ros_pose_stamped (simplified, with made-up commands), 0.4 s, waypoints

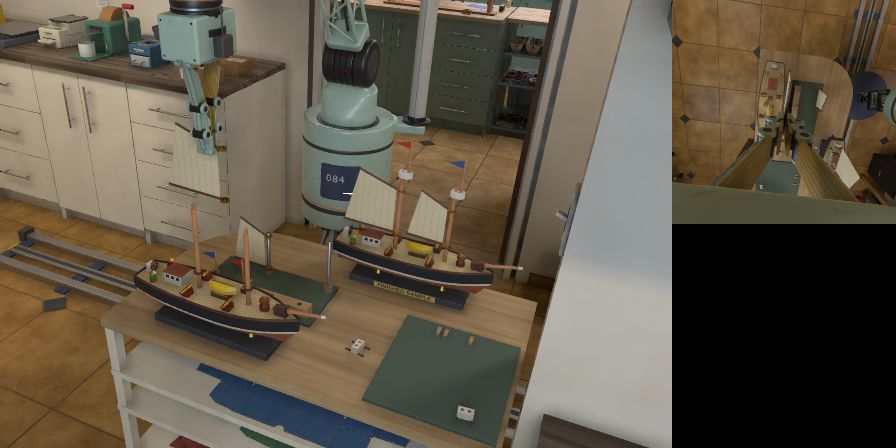R 785 -175 1200, 0 2 -100, -96 27 1, 2. Base. Camera 1814 217 1635, -87 -12 -49, -16 99 4
pose: {position: {x: 0.7848, y: -0.1747, z: 1.1998}, orientation: {x: -0.604, y: 0.797, z: 0.008, w: 0.004}}
gripper: {position: 0.0024}
base: {forward: 0.0000, left: 0.0000, turn_left: 0.000}

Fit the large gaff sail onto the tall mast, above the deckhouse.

pose: {position: {x: 0.8235, y: -0.2358, z: 1.2282}, orientation: {x: -0.601, y: 0.799, z: -0.001, w: 0.001}}
gripper: {position: 0.0000}
